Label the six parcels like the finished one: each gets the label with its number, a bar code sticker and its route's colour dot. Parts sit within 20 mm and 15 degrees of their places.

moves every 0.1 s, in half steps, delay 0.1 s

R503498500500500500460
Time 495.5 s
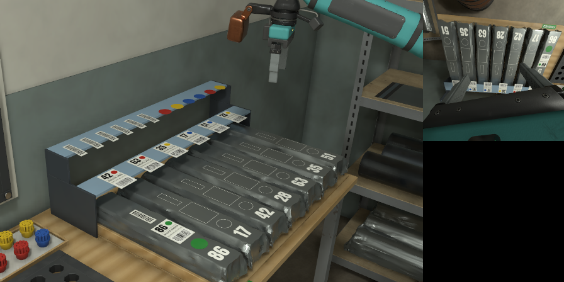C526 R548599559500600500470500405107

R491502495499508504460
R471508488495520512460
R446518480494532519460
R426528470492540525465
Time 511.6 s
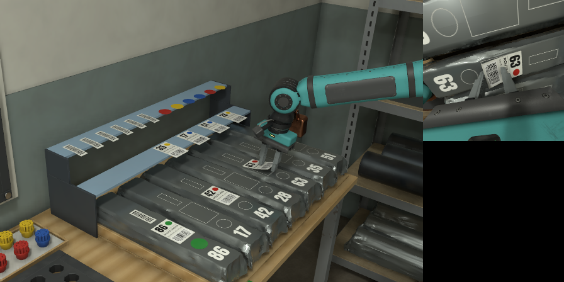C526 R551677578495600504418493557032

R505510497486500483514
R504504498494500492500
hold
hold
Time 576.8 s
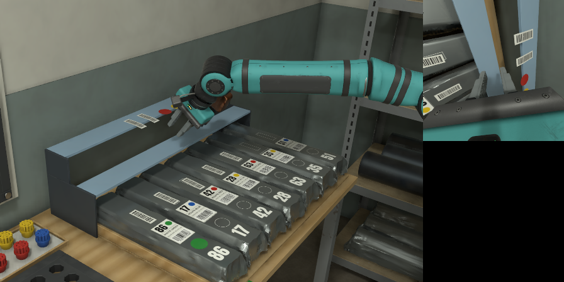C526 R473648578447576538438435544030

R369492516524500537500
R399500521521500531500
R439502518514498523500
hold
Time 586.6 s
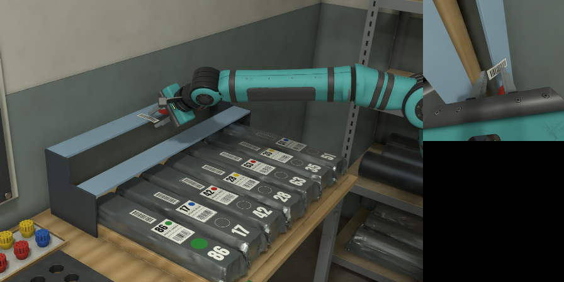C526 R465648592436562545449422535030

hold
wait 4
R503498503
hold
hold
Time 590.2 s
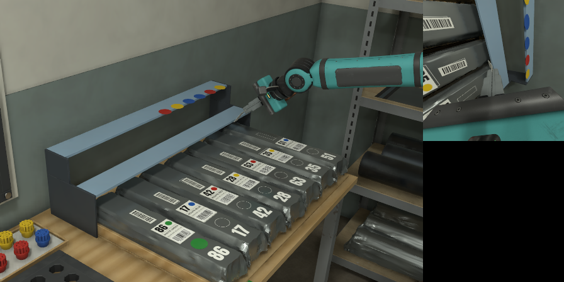C526 R543654630439568542444426539000

R595566556
R569558539
R540540521
R521522510
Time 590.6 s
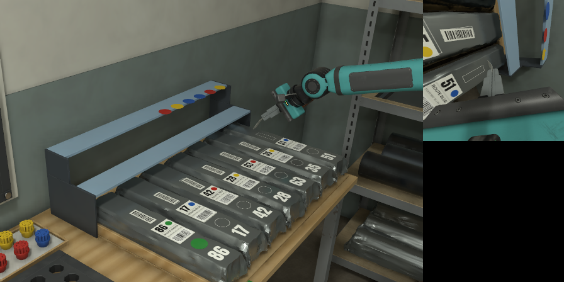C526 R555664637441569541443428540000

hold
hold
hold
hold
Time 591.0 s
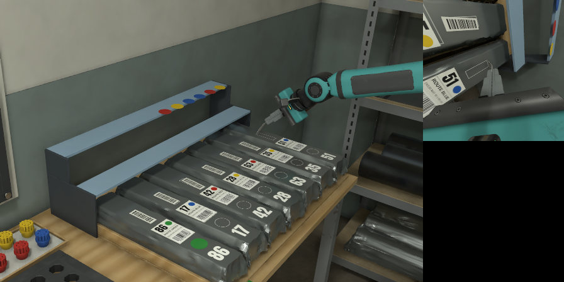C526 R556665638441569541443428540000

hold
hold
R501496496
hold
hold
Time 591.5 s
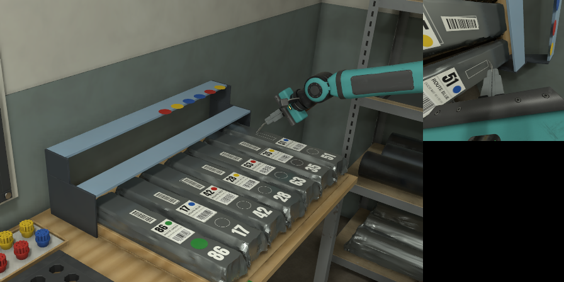C526 R556665638441569541443428540000

R500498497
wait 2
R512512492491500489500
R522528484484500478500
R527546481478500470500
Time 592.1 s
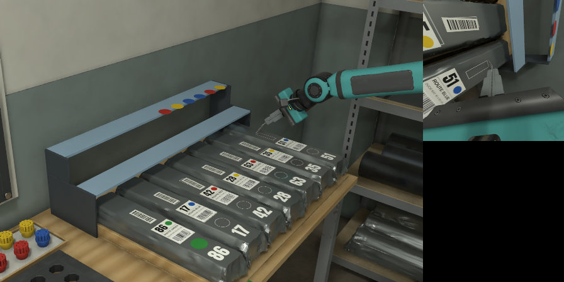C526 R557666637444573539441431542000

R527554481478500467500
R519550487479498469500
R512536492480498472500
R504520495480500472500
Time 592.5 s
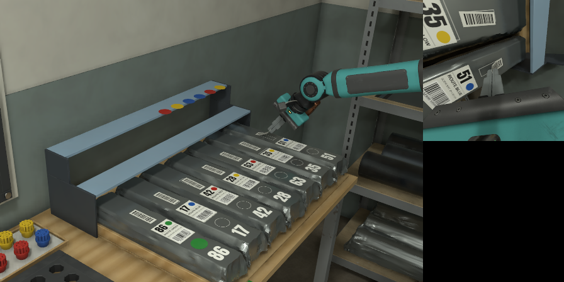C526 R560673635455583531432445548000

R500508500478500467514
R498502499475500462500
R500502500472500459518
R501504498469500457500
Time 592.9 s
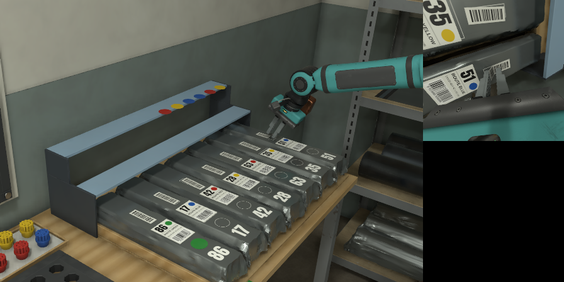C526 R560676635472594519423466554020

R503508497469500457505
R504510495470500455500
R508512494470500458500
R507512495479500469500
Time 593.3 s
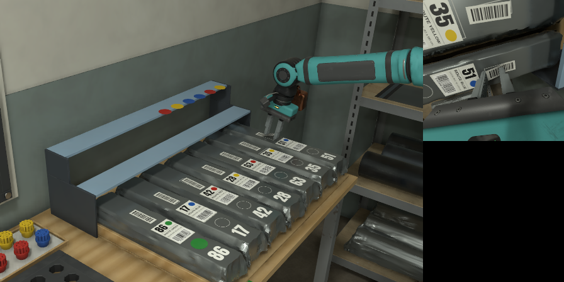C526 R560677635492600506419490557025

R505508494487500481514
R504504495
hold
hold
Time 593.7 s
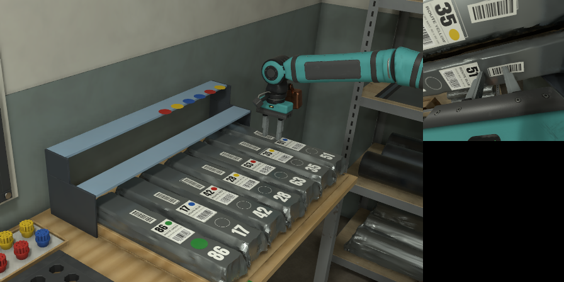C526 R560678635502600499418503558040

hold
R491482489503500508500
R475456480511500518500
R449432464517500526500
R426416451522500530490
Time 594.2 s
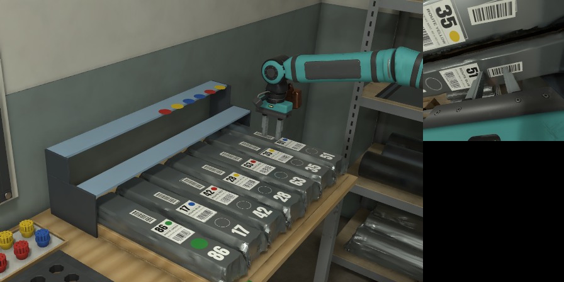C526 R558675633498600501418498558039

R405418441522500530500
R391422437521500531500
R384428436521500531500
R379434435522500533500
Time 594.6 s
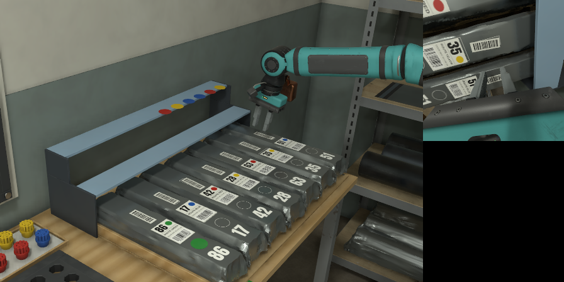C526 R542662624481597513420477556029

R376440435522500533500
R372444436522498533500
R373448439522498533500
R369452444522498533500
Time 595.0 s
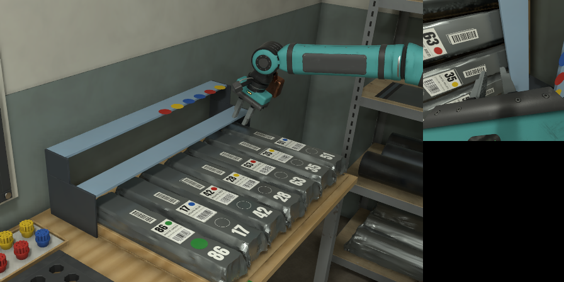C526 R523654615466591524425458552029

R366456447522500533500
R362460451521500534500
R358468459519500533500
R358472469519500533500
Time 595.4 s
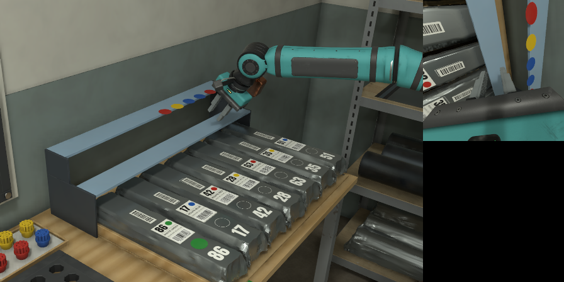C526 R503648607452581534434441546029

R356482483522500533500
R359490497522500533500
R379500511520500528500
R408506518516498524500
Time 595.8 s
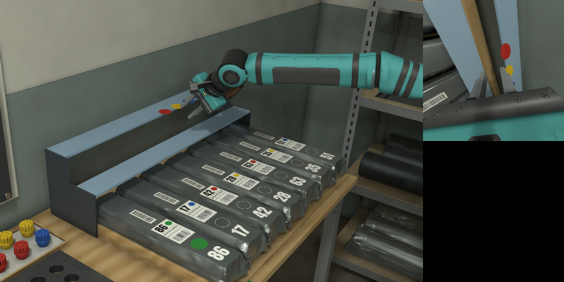C526 R481646606441568542444427539029

R445506518511498518500
hold
R492498506503500505500
hold
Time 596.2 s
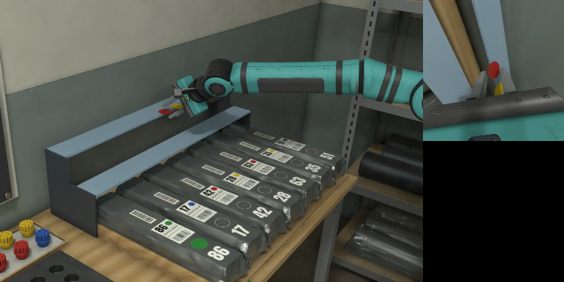C526 R474647608436562545449422536029

hold
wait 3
R502498501
R503498503
hold
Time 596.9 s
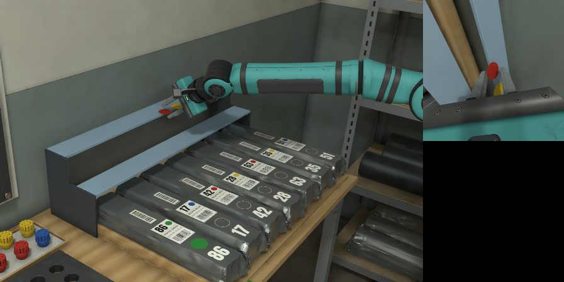C526 R474647608435562545450421535029

hold
hold
hold
R501482498
R500470500500500500470
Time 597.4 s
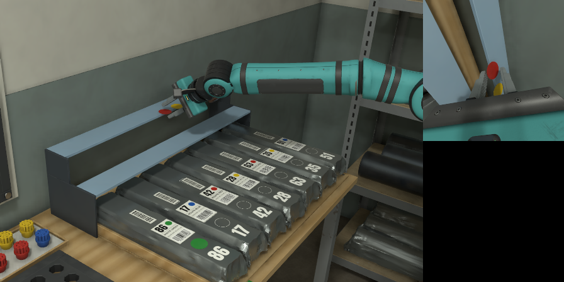C526 R474647608435562545450421535029

R500470500
R500476500
hold
R501494498
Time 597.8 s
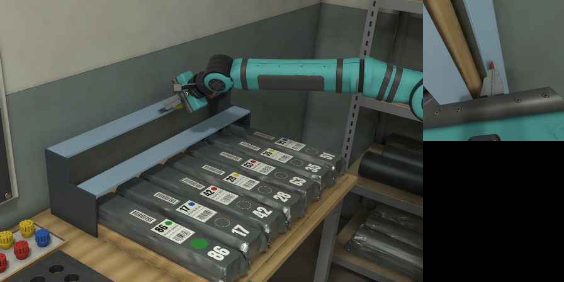C526 R474644608435562545449421536000

R505482497
R515472489
R539474465497500497500
R564484436495500493500
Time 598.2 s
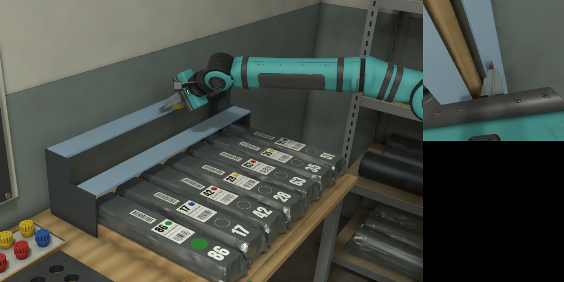C526 R476641606436562545449422536000

R584498406494500489500
R593512387492500488500
R595522376492500488500
R596530372492500488500
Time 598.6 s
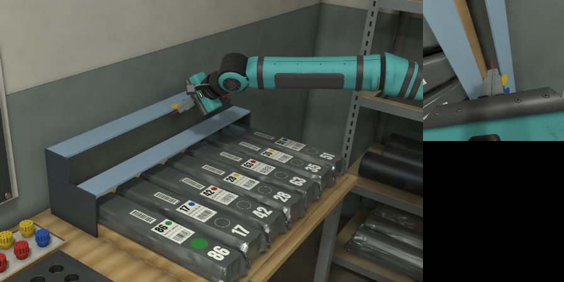C526 R488642592439567543445426538000

R596534369492500488500
R596536369491500486500
R593540369491500486500
R592542370491500486500
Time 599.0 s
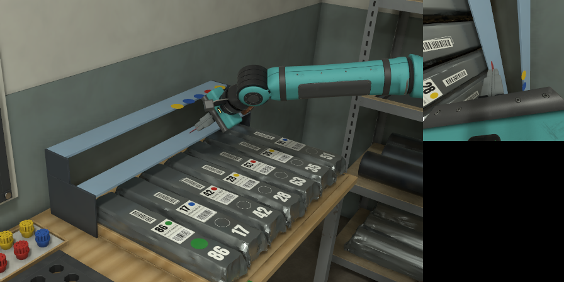C526 R504648570444573540441431542000

R590544369491498486500
R589548371491498486500
R589550371491500486500
R588556372491500486500
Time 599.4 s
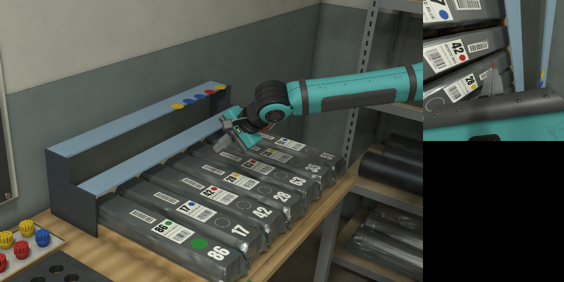C526 R515655552448577537437436544000

R584564374491500486500
R580570381489500488500
R563570404491498489500
R546562432492498491500
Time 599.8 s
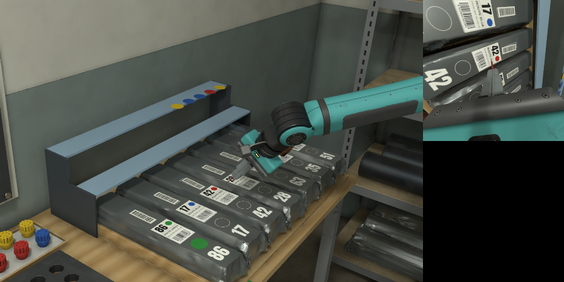C526 R527665534453582533433442547000

R527542460
R514524481
R507508492497500497500
R504502498
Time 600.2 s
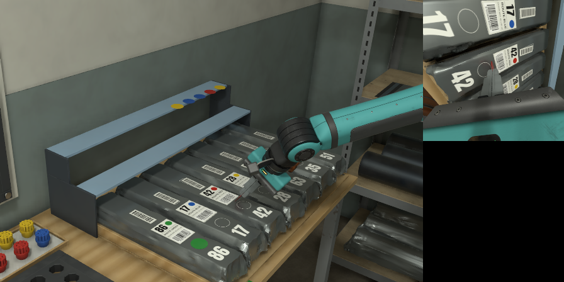C526 R530671529455584531431445548000

hold
hold
R502498501500500500520
hold
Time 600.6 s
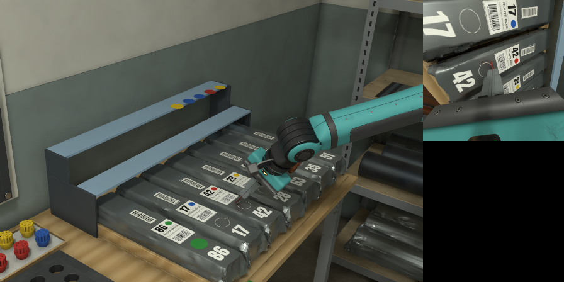C526 R530671529455584531431446548020

hold
hold
R503498503498500499500
R503502503491500486500
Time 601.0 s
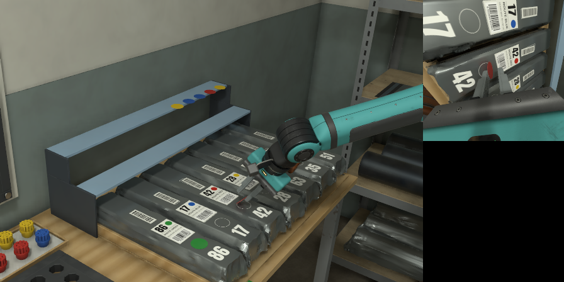C526 R530671529455584531431446548020

R503510503483500474500
R506516500473500464500
R510520495470500458500
R512520492467500455500
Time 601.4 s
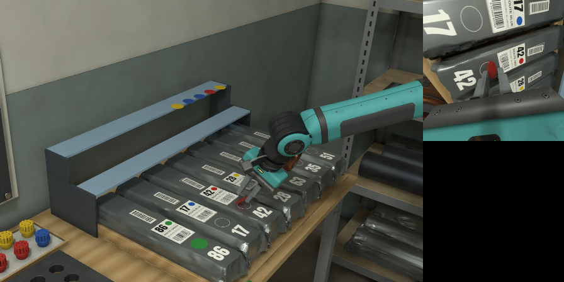C526 R531673529469593522424462553020

R515520492469500454500
R512518492469500454500
R511514494470500458500
R508508494477498469500
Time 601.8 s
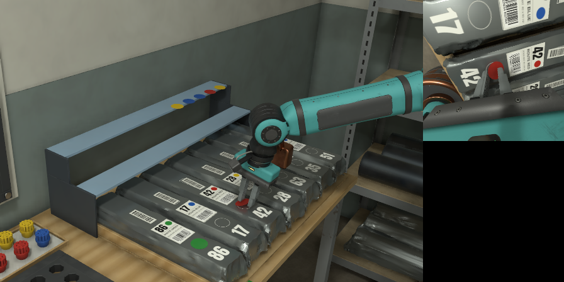C526 R532676528492599506419490557020

R505502497486498483510
hold
hold
R503498500498500499500
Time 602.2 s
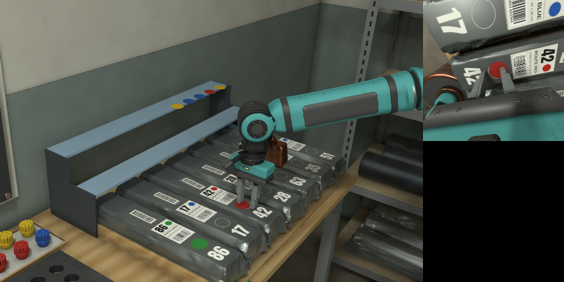C526 R533677527499600500418500557030

hold
R504504501498500499500
R506508500498500496500
R506508500
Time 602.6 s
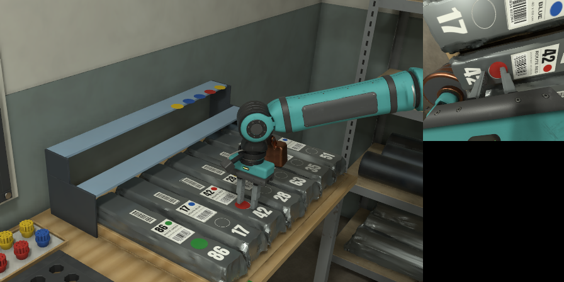C526 R533678527500600499418501557030

hold
R503504500
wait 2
R497478516506500508500
R490452536511500518500
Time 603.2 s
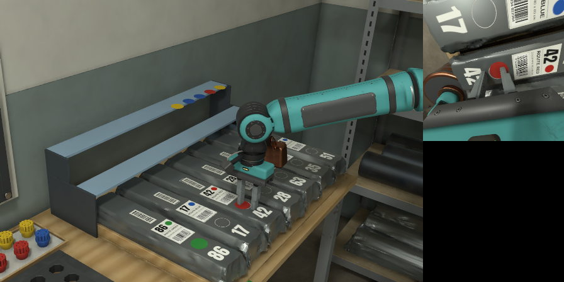C526 R533678527501600499418501557030

R479424569517502526500
R469410600519502530500
R457412622521500531500
R450420637521500531500
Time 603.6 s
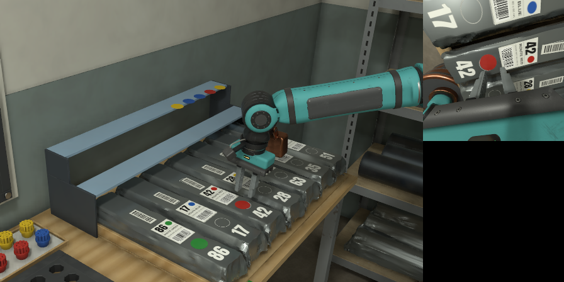C526 R529668537489599507419487557030

R445428643522500530500
R442432646522500530500
R439438649523500531500
R436444649523500531500
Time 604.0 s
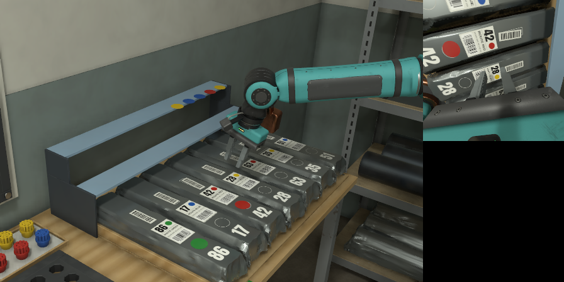C526 R521657558474595517422469554030

R434450649523500531500
R431454649522502533500
R428458649522502533500
R424464648522502533500
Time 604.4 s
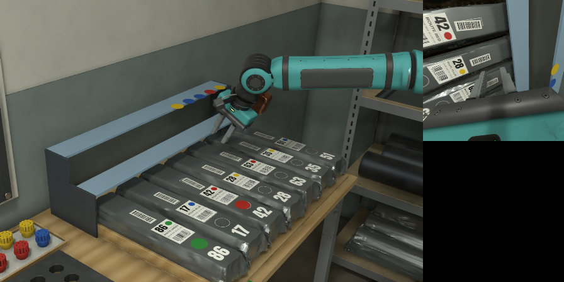C526 R509649583458586529429449549030

R419470647523500531500
R413478645523500531500
R407486640523500531500
R401496631522500533500
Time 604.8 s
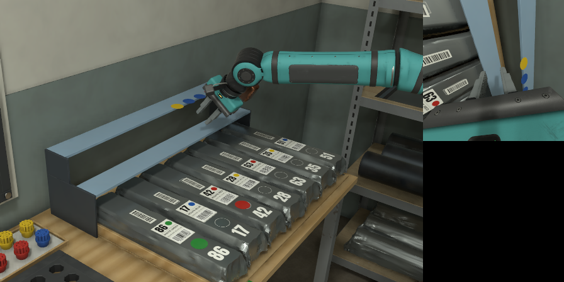C526 R496646605446575538438434543030

R411504608520500528500
R425508580516500524500
R452506549511500518500
hold
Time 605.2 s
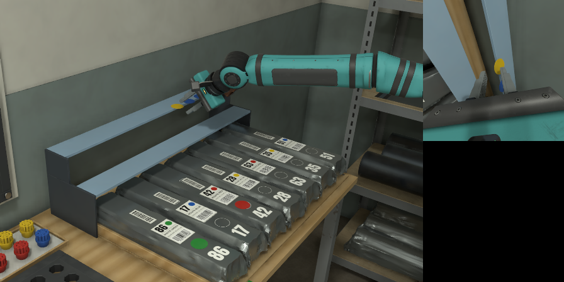C526 R485647618437565543447424537030

hold
hold
R500498500
hold
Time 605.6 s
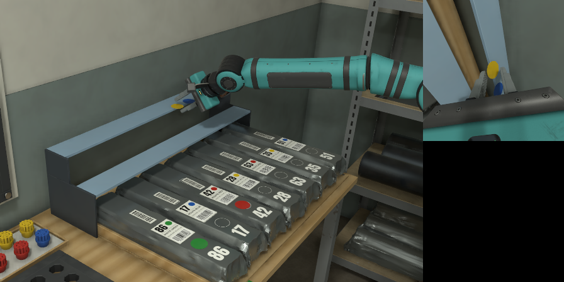C526 R483647620435562545449421535030

hold
R501498498
hold
R500498497
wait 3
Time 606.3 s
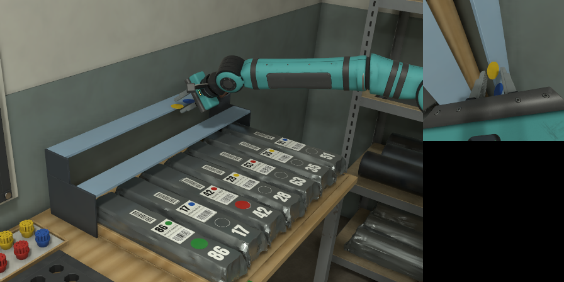C526 R482647620435562545450421535030

hold
R501482498
R501470498500500500470
R501468498
hold
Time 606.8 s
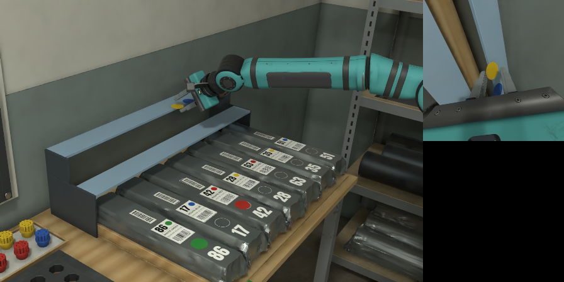C526 R483645620436562544449422536007

hold
R500496500
R505484497
R514474491
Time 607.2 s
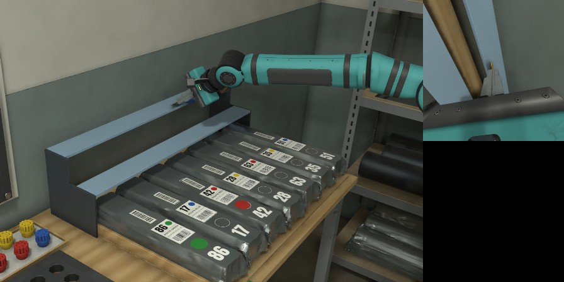C526 R482643620435562545449421535000

R539474468498500496500
R565484440495500493500
R589498413494500489500
R602512398492500488500
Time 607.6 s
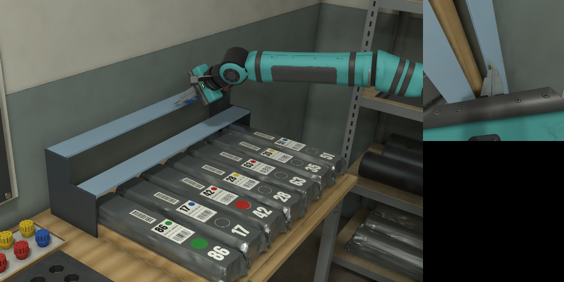C526 R490641613437564544448423537000

R607522389492500488500
R607530384492500488500
R607534384492500488500
R607538381491500486500
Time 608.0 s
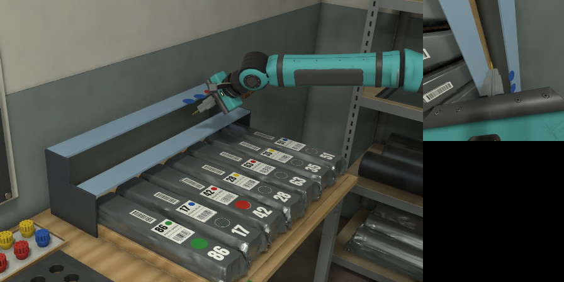C526 R505645596441569541443428540000

R605540382491500486500
R605542382491500486500
R603544382491500486500
R601548384491500486500
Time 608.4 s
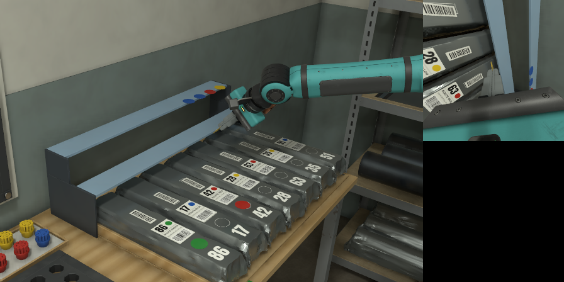C526 R521651579445575538439433543000

R601552384491500486500
R600556385491500486500
R597564388491500486500
R591570393491500486500
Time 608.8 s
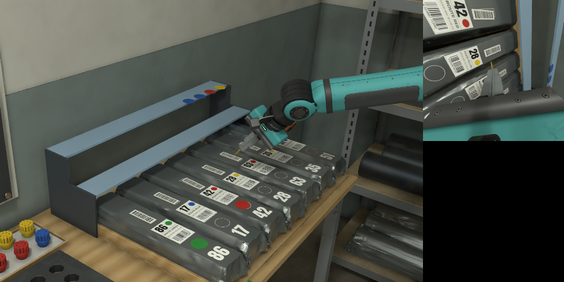C526 R534658564450579535435439545000

R575570414491500489500
R553562440492500491500
R530544465
hold
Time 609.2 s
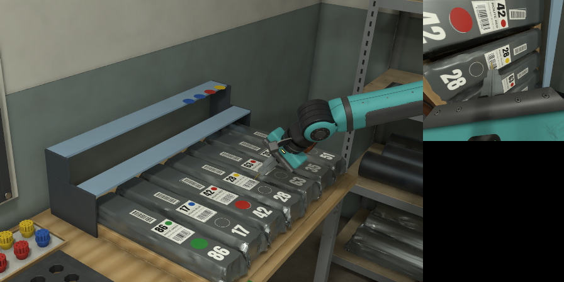C526 R545669550455583532432444548000

hold
hold
R503498500
hold
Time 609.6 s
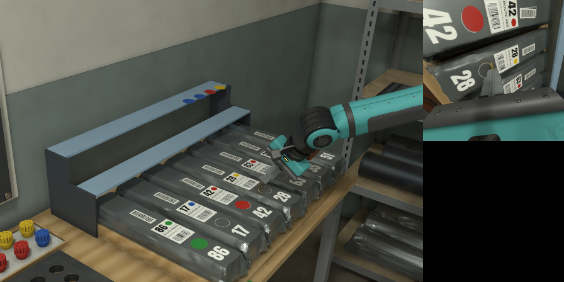C526 R546671549455584531432445548000

hold
hold
hold
R503496503
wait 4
R503498500500500500520
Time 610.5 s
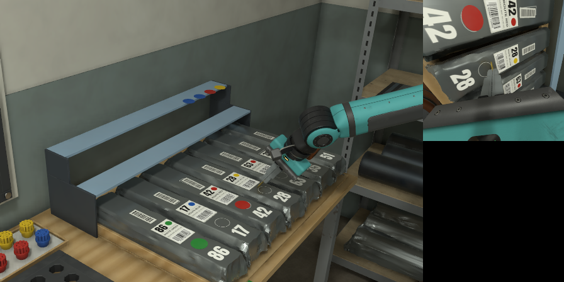C526 R546671550455584531432445548000

hold
hold
hold
R502502501495500493500
